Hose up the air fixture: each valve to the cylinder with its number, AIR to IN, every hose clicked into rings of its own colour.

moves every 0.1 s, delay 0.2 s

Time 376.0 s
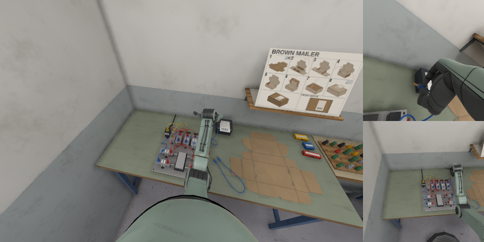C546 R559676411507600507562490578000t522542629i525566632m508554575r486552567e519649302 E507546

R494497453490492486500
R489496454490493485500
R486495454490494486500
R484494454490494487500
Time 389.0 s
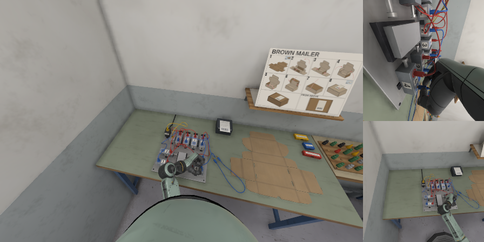C546 R534690338577561483524497597002t522541628i524572630m508552586r486549576e506668236 E507546

R503492499i500499500
hold
hold
hold
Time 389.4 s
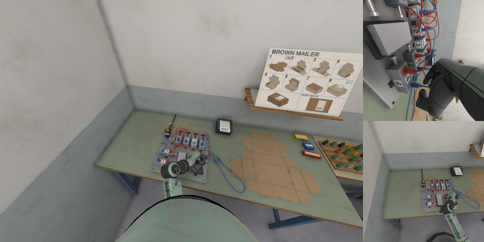C546 R536686338574566486523495597008t522537629i524576630m508552589r487548580e506668234 E507546

Rt500503500i501497500
R500501500t500504500i501495500
Ri501495500
R500502500t500503500i500495500
Ri500495500
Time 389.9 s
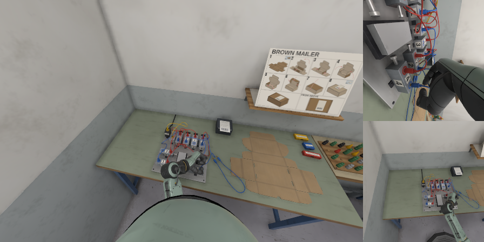C546 R536686338574565486523495597004t522540628i524572631m508552590r487548580e506668234 E507546

R500501500t499503500i500495500
R500501500t500504500i501495500
R500502500t500504500i501495499
R500504500t500504500i500500499
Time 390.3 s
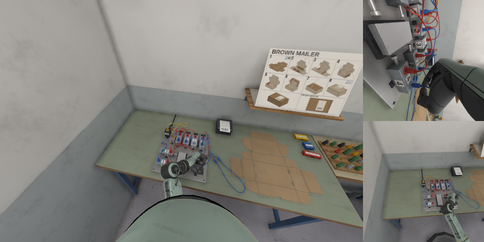C546 R536687338574565486523495597000t522543629i525566631m508552590r487548580e506668234 E507546

R500506499t500504500i500501500
R501508499t501503498i501495498m500500499r500500499
R501510499t503511493i503485492m500500497r500500497
R501511499t505519488i505477485m500499496r500500496
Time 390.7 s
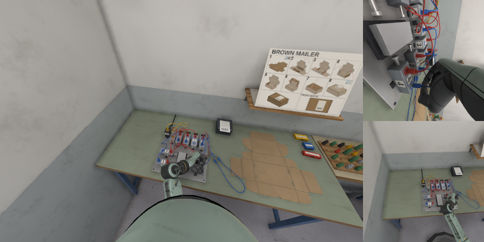C546 R536688338574565486523495597000t521547628i525567631m508552590r487548580e506668234 E507546

R501511499t506522487i505476483m500500496r500500496
R501513499t506520489i505477484m500500496r500500497
R500515499i505478485m500500496r500500497
Rm500500496r500500497
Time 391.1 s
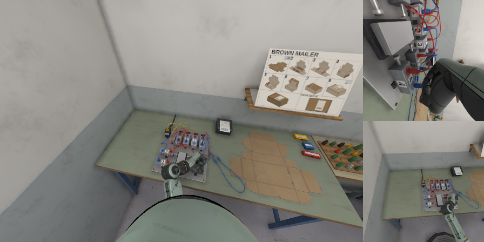C546 R536689338574566487523494597000t519549625i525564630m508552585r487548575e506668234 E507546

Rt507519491m500500496r500501497
Rm500500496r500501497
hold
Rm500501497r500501497
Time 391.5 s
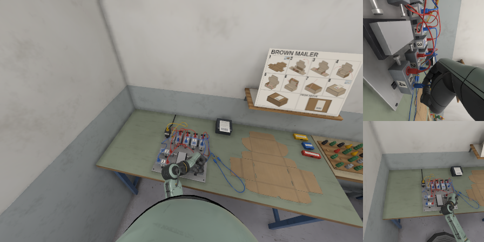C546 R536689339574566487523493597000t518550624i525564629m508552581r487549572e506668234 E507546

R499514499
R501514499
R502515498m500501499r500502499
hold
hold
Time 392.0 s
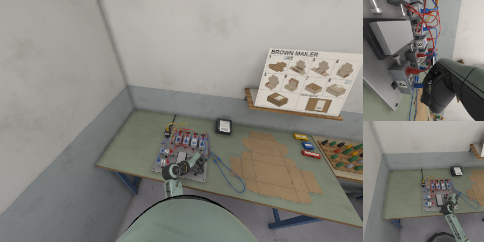C546 R536689339574566488523493597000t517550624i525563629m508553576r486550568e506668234 E507546

R502515498
R503515499
hold
R501512499
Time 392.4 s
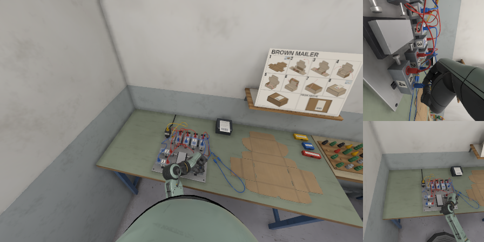C546 R537690339574566487523494597000t517550624i526562628m508554576r486552568e506668233 E507546

hold
hold
R501506499498500499500t508515493i504483490m500500501r500499501
R500502499499500500500t506503499i501496497m500500502r500498505
R500501500t503489504i498512502m500499507r500499507
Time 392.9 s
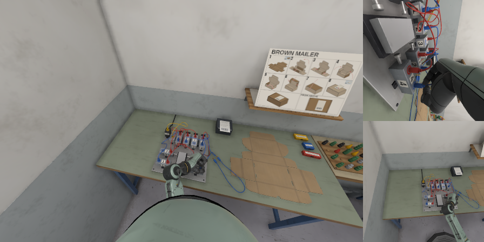C546 R537690339574566488522493597000t517550624i526562628m508554576r486552568e506668233 E507546

Rt503484506i498517502m500499508r500498509
R501499500t504484506i498517502r500498508
R500496500t503491501i499508501m499500507
R494490501t502498499i500501500
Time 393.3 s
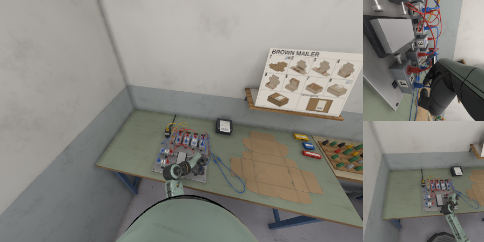C546 R537690338574566487522494597008t520537629i524576630m508553583r487549577e506668232 E507546

R487484502i500499500m500500504
R481476504
R479469505500501500500
R487463505501502501500
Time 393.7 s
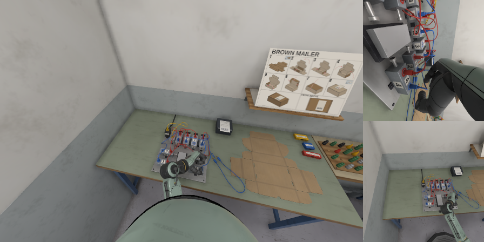C546 R533684338574566487522494597014t523533629i523580630m508553589r487548580e506668234 E507546

R501462506502505504500
R518476510504510510500
R531494514506515515500
R537502515507517516500
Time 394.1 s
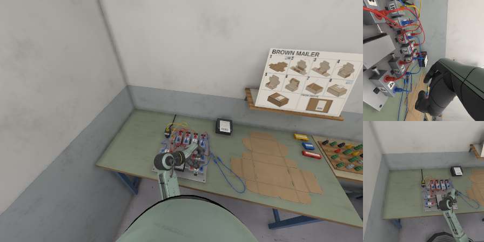C546 R529670340572568486526493596014t523533629i523580630m508553590r487548580e504668244 E507546

R538504515508517516500
R537506514509516516500
R535508513510515515500
R534511512511516515500
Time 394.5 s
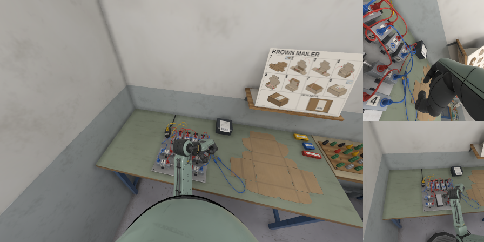C546 R545670347545587479553493584014t523533629i523580630m508553590r487548580e504667258 E507546

R531514511512516515500
R527519511513515514500
R522522511514515513500
R515523510513514512500
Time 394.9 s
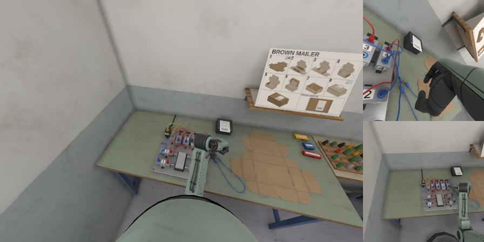C546 R558676353518597487573496568014t523533629i523580630m508553590r487548580e509666266 E507546

R510521508510511510500
R505517506508508507500
R502513505506506504500
R501507502503504502500
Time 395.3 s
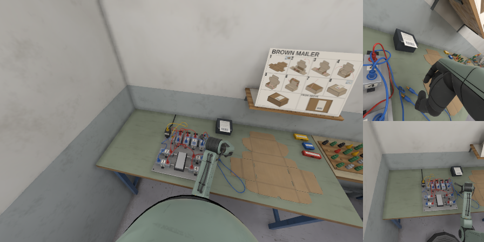C546 R564685358499600501585500552014t523533629i523580630m508553590r487548580e512666266 E507546

hold
R500500500
hold
R501501501501500500500
R504503508504499502500
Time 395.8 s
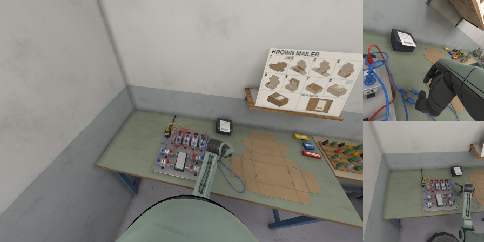C546 R564688359497600505588500548014t523533629i523580630m508553590r487548580e512666265 E507546

R509505517507499504500
R515508526511500506500
R518513531514500507500
R513522529513500507500
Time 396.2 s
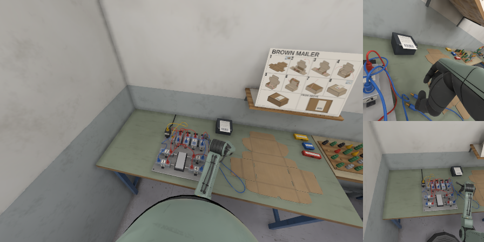C546 R567690365492599513587500549014t523533629i523580630m508553590r487548580e513666266 E507546

R503530522510500505500
R488526509506500502500
R476517496
R475509491
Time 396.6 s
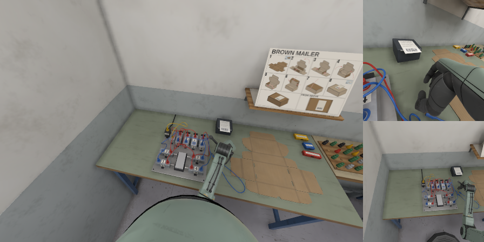C546 R570700376483594528587501549014t523533629i523580630m508553590r487548580e516665267 E507546

R482504491
R492507494
R499513497
R502512497
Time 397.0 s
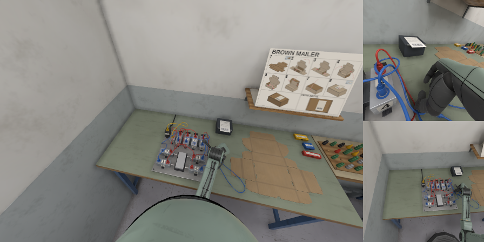C546 R561703373484594530587500549014t523533629i523580630m508553590r487548580e512667261 E507546

R503508495
R503505492t499500500
R505504490
R508503487t499500500
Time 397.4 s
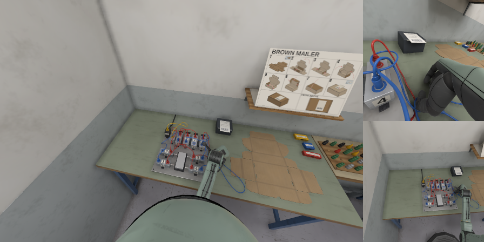C546 R562708371483594530587500549014t523533629i523580630m508553590r487548580e511667259 E507546

R509502484
R510501481
R510501481
R507502487t498499501
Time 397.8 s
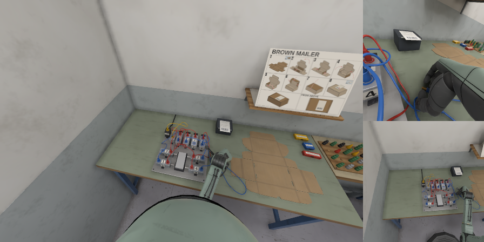C546 R565708365483594530587500549013t523534628i523580630m508553590r487548580e510668255 E507546

R503503494
R501503498
Rt497499501
hold
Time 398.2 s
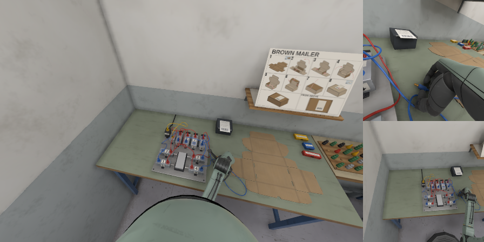C546 R568708361483594530587500549013t523534628i523580630m508553590r487548580e509668253 E507546

hold
Rt498503500i500497500
Rt499504500i501495500
hold
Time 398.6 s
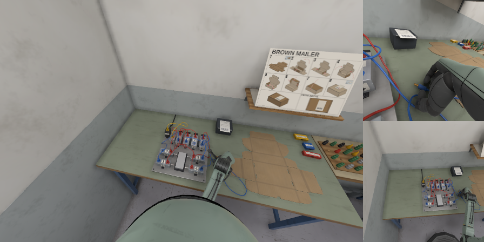C546 R568708361483594530587500549013t523534629i523579630m508553590r487548580e509668253 E507546

Ri501495500
Ri500495500
Rt499502500i500495500
Rt498502501i500495500
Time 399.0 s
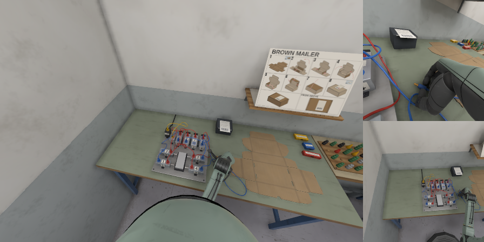C546 R568709361483594530587500549007t524537628i524573631m508553590r487548580e509668253 E507546

Rt499503501i501495500
Rt499503501i501495500
Rt499504500i501495500
Rt499501499i500498499r500500499
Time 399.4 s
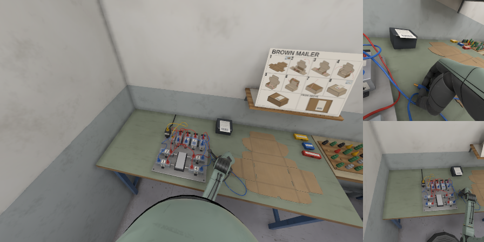C546 R568708361483594530587500549002t524539629i525567631m508553590r487548580e509668253 E507546

Rt499505498i500495497m500500497r500500497
Rt499509497i501492496m500499496r500500496
Rt500509497i502492496r500500496
Rm500500496r500500496
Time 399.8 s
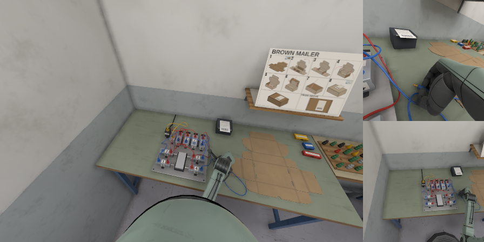C546 R568709361483594530587500549000t523540628i525565631m508553588r487548578e509668252 E507546

Rm500500496r500500497
Rm500500496r500500497
Rm500500496r500501497
hold
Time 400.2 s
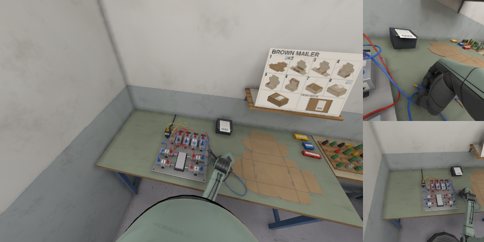C546 R568708361483594530587500549000t524540628i526565631m508553583r487548574e509668253 E507546

Rm500500496r500501497
hold
hold
Rm500501498r500501498
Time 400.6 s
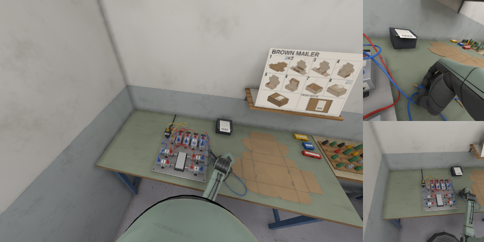C546 R568708361483594530587500549000t524540628i526565631m508553578r487550570e509668252 E507546

hold
hold
R500492501
R500481501500499499500
R498470505498496495500m500501500r500501500
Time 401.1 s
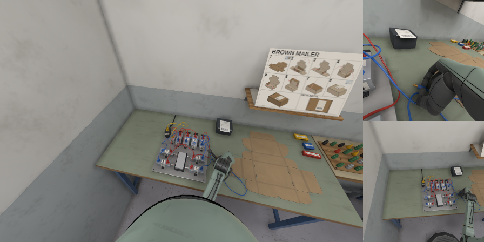C546 R568708361483594530587500549000t524540628i526565631m508553576r487551567e509668253 E507546

R495463508496493492500t500506498i500495497
R492461511493489488500i500494497
R490461513491486485500t500507497i501493496
R488462514491485483500t500508497i501492496
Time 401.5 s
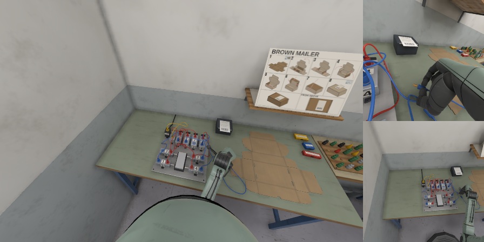C546 R567699362487595527585497553000t523540629i526565631m508554575r487551567e510668255 E507546

R485463514492486483500t500509496i501492495
R481465515492486484500t500508497i501492496
R478468515491486484500t500505498i501494497
R476471515491486483500i501495497
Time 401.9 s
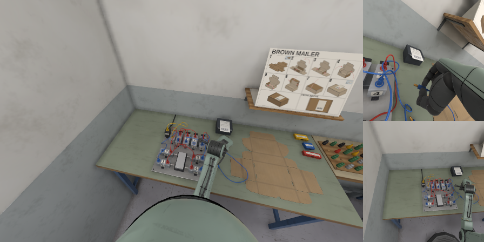C546 R563680367509599513568484572000t523541629i525565632m508554576r487552567e511666263 E507546

R474475515491486483500m500499501r500500501
R471479515491486483500m500499502
R470483515491487483500r500499502
R470490515490487484500
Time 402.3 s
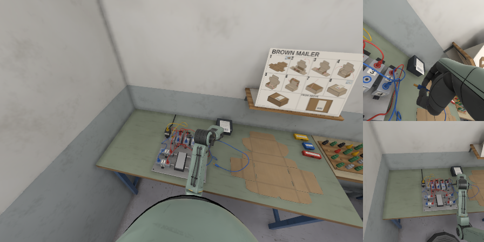C546 R553666373533594504545480587000t523541629i525565632m508554576r486552568e509664272 E507546

R470498514490487484500
R470509513490486484500
R470518513490486484500
R471527511490487485500
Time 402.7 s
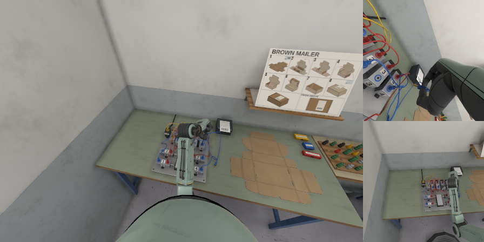C546 R541661380556583500522485596000t523541629i525565632m508553577r487551569e504663278 E507546

R475533509491489487500
R485535506495493492500i501494497
R494534502498497497500t500506497i502493496r500501499
R499527500t500507497m500501499
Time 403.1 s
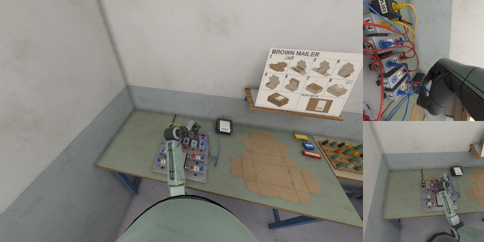C546 R529671385574567501501498600000t523541629i525565632m508553577r487551569e500663276 E507546

R501518499500499501500t500506497r500501498
R501510499i500494497
Rt500504498i500495497r500499500
Rm500499501r500499501
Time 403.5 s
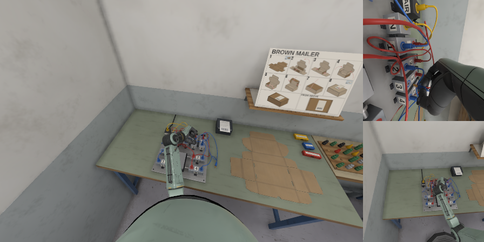C546 R527683386576565502498500600000t523541629i526565632m508554577r486552568e499664272 E507546

hold
R500499500r500500501
R499497496
R497495493
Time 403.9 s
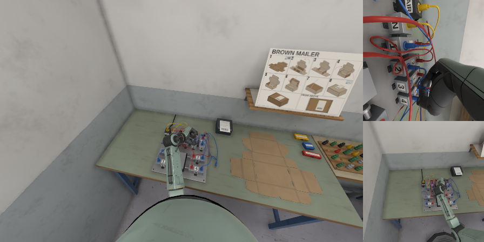C546 R527684385576565502497500600000t523540629i525565632m508553577r487551568e500665272 E507546

R497494491
R498495490
R498498491
R498501494
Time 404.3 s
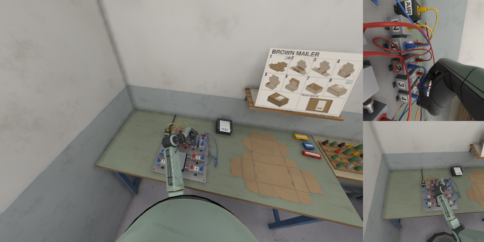C546 R527682383576565502497500600000t523540629i525565632m508553577r486551569e500665270 E507546

R499504497
R500507500
R501506505
R502503510
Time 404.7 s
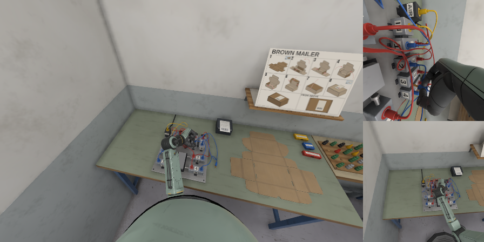C546 R526682380576565502497500600000t523540629i525565632m508553577r486551569e500666267 E507546

R503501511
R503500509
R502499506
R501499504
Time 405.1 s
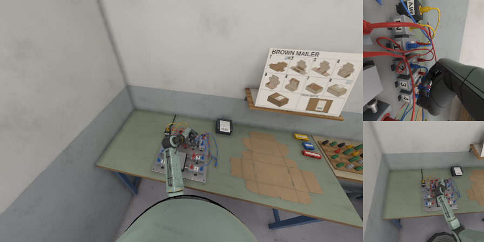C546 R527684383576565502497500600000t523540629i525565632m508553577r486551569e500665270 E507546

hold
R500500501
hold
hold
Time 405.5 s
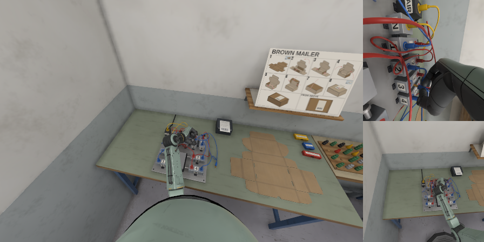C546 R527684385576565502497500600000t523540629i525565632m508553577r486551569e500664272 E507546

R503503501503500500500
R505505502506500500500
R504506501
R501506500
R500506500
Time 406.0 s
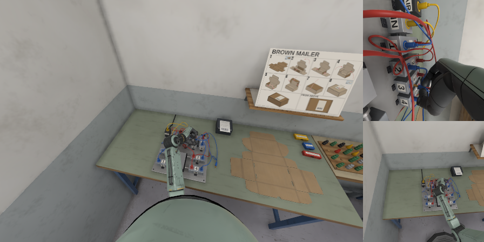C546 R528685386576565505497496600000t523540629i525565632m508553577r486551569e500665270 E507546

R500505500
R501504500
R502503501
R501502501
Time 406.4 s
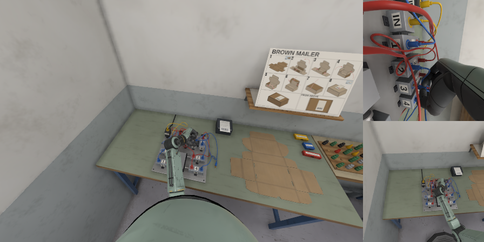C546 R529688386576565505497495600000t523540629i525565632m508553577r486551569e500665269 E507546

R498501500
R496501499
R494502499
R493502500t501506498i501494497
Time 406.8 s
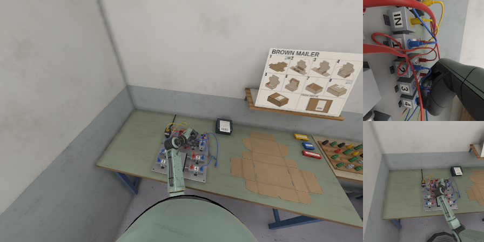C546 R529688386576565505497495600000t522540629i525565631m508553577r486551569e500665269 E507546

R493502500t501507497r500500499
R495501500t501508497i501493496m500501499
R497501500i501492495
R498500500t501509496i502491494r500501499
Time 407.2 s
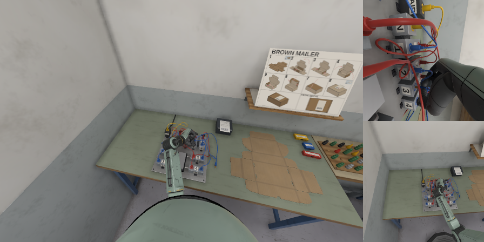C546 R526689386576565505497495600000t522540629i525566632m508553577r486551569e500665270 E507546

Rt502510496i502490494m500500499
hold
Rt502509497i502491495
Rt502510496i502490494
